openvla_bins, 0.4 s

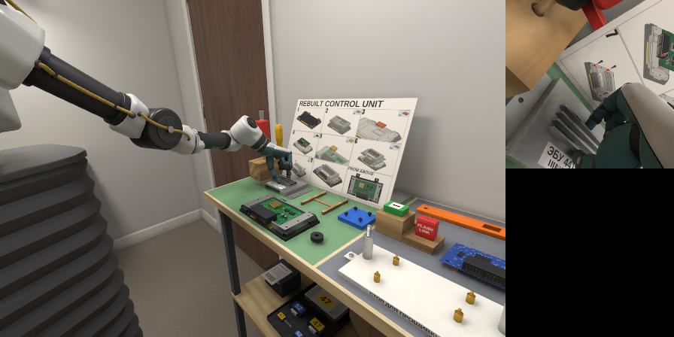R 110 34 871, 29 96 0, 82 -25 51, 16, tips 15 24 124, 15 66 125, 6 44 63, -9 40 57, -21 40 52. Base. Camera 356, -9 -94 -32

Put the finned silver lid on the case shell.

123 105 106 128 128 127 2 128 125 130 128 131 130 128 129 127 127 129 127 128 129 128 128 128 128
